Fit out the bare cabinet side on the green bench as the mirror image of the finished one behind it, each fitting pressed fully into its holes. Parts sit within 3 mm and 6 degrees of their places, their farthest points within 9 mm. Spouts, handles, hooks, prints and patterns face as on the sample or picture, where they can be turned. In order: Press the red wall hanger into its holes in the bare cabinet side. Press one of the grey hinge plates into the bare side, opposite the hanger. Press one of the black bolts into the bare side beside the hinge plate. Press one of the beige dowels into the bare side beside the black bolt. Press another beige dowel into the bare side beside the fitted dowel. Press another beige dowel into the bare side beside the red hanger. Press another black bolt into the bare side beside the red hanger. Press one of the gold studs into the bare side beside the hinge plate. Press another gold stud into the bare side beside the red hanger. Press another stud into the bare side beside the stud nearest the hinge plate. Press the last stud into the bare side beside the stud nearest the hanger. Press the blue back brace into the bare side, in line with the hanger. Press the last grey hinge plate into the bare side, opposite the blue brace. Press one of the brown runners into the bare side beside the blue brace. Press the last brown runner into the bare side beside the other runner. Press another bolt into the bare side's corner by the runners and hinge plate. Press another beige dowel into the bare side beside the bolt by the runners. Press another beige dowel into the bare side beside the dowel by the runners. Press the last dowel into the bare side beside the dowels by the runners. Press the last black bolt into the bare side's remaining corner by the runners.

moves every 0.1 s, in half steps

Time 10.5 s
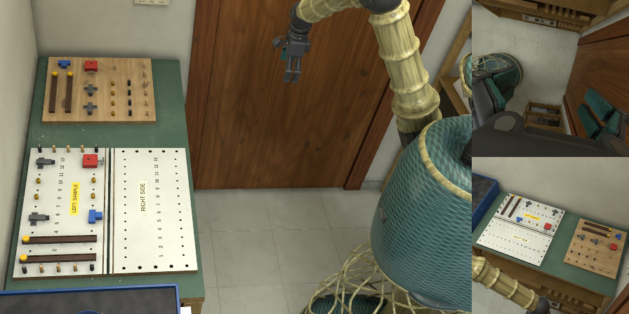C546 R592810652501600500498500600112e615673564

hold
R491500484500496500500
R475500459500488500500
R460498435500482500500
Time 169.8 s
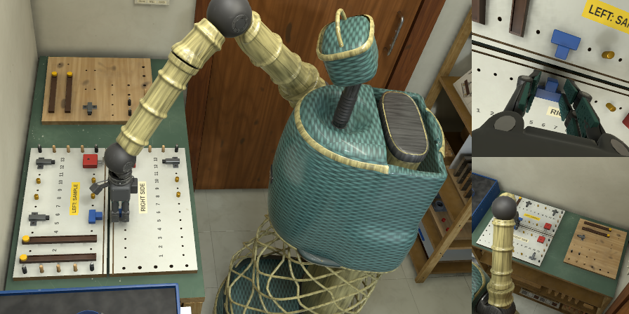C546 R464854519500600500486500599044e526706568

hold
hold
hold
R501500502
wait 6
R500504500
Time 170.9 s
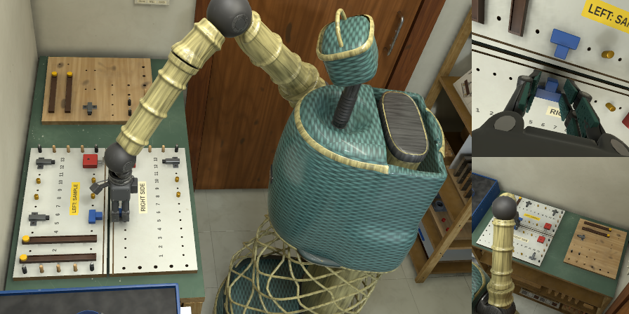C546 R464854519500600500486500599044e526706569

R500508500500502500500
R502508499
R503508501
R501510502
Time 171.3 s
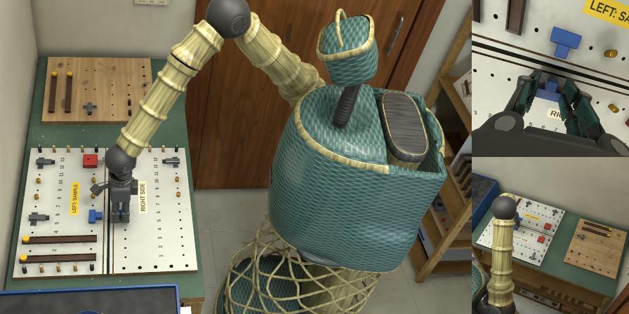C546 R464856519500600500487500599044e526707568

R500512500
hold
hold
hold
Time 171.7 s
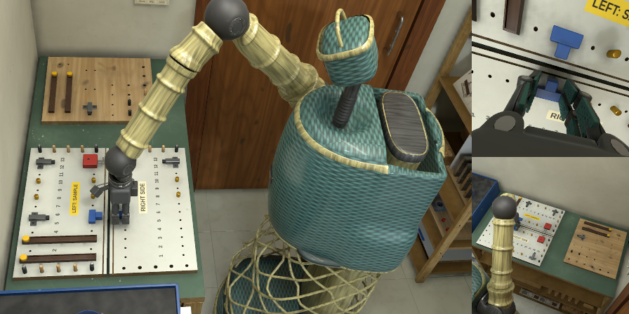C546 R464858519500600500487500599044e525708567

hold
R500506500
R500514500
R500516500
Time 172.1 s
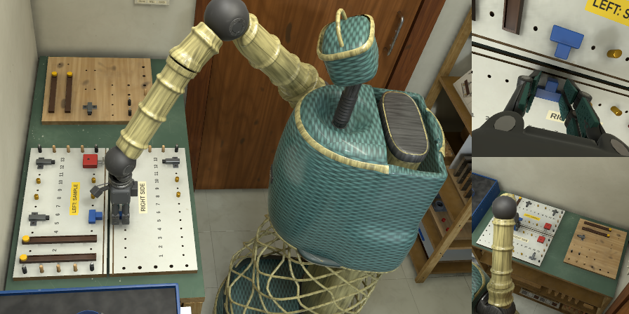C546 R464858519500600500487500599044e525708567

R500524500
R500530500
R500534500
hold
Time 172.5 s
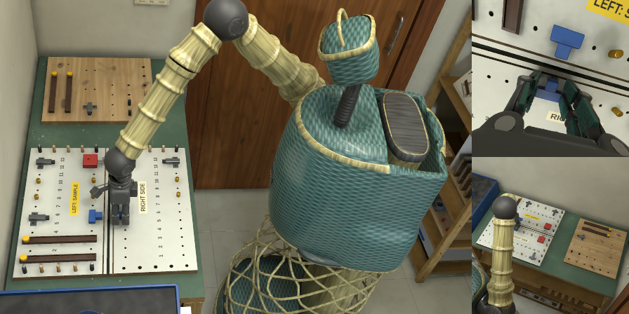C546 R464859519501600500487500599045e524709567

hold
hold
R500514500
R500502500
R500498500
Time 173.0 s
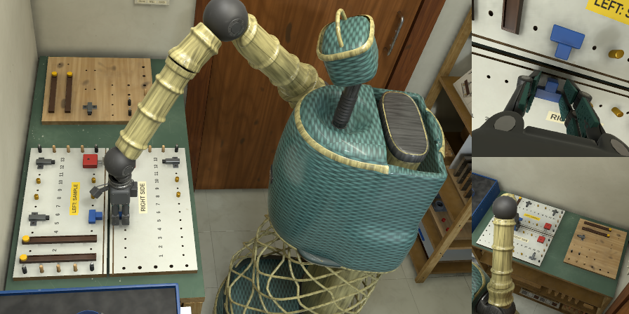C546 R464859519501600500487500599044e524708567

R500496500
hold
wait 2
R500496500501500502513
hold
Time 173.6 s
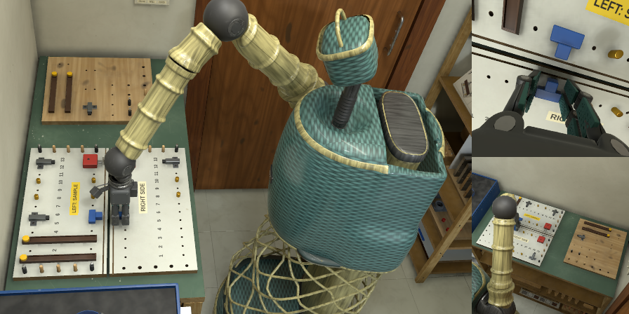C546 R464858519500600500487500599054e525708567

hold
hold
R501484502
R501454502
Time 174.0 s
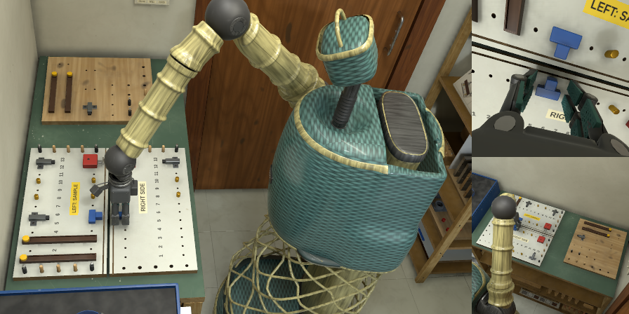C546 R464855519500600500487500599058e526707567

R494440522500492500478e516472546
R481448556500478500500
R470468583500468500500
R465486594500464500500
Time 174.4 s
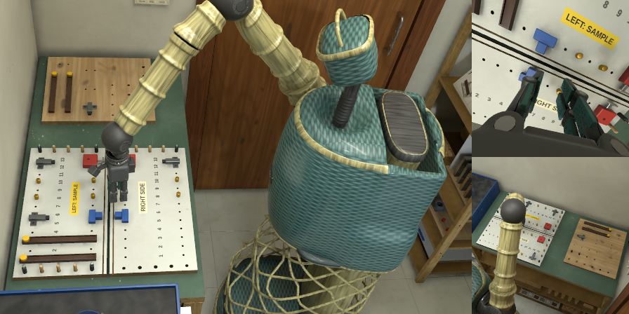C546 R459846532499600500470500595036e527702581

R467496593500464500500
R466500596502464499500
R464500597502464499500
R464500597500464500500
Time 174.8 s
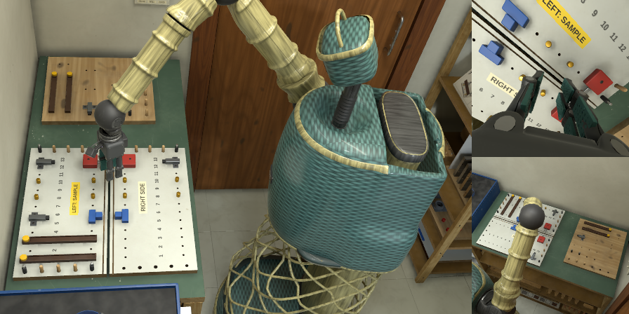C546 R452846553500600500445500583036e522704602

R466500596500464500500e486520599
R466498596503462501500e489522597
R465500594503464501500
R467500593500464500500
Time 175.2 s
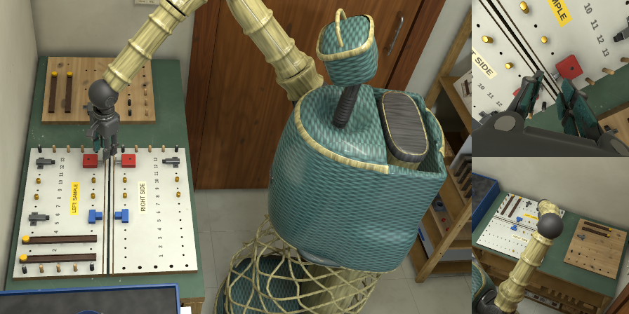C546 R444846574500600500424500564036e520709624

R467500593500464500500
R466500596500464500500
R466500596502464499500
R466498596503464501500
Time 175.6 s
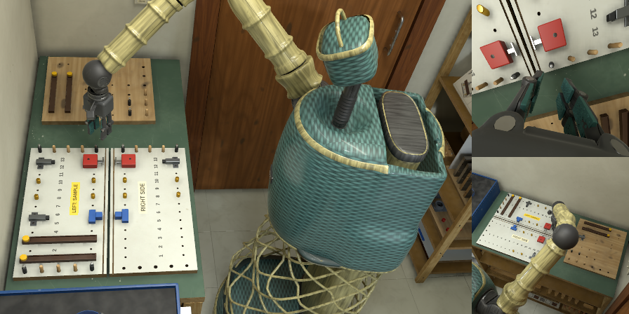C546 R436846596500600500409501541036e520716643

R466498596501464502500e507536580
R467500593500462500500e507542580
R466500596500462500500e507542571
R465500594501464502500e508540564
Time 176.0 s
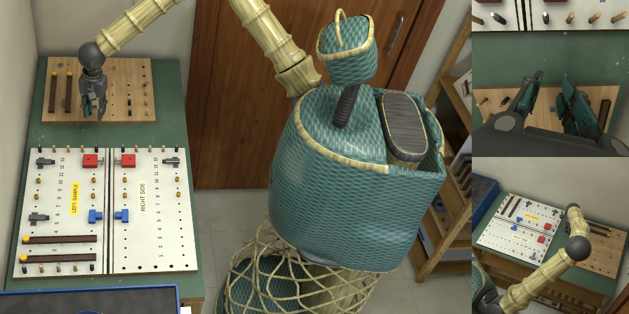C546 R428846617500600499401500513036e521724660

R466500592503464501500
R468504588503466501500
R472514574500470500500
R481530556500478500500
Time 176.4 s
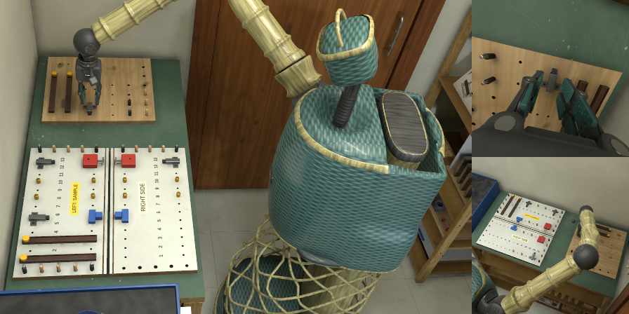C546 R422848635500600499401500489036e522733671

R489534534501488502500
R495528512
R499516498
hold
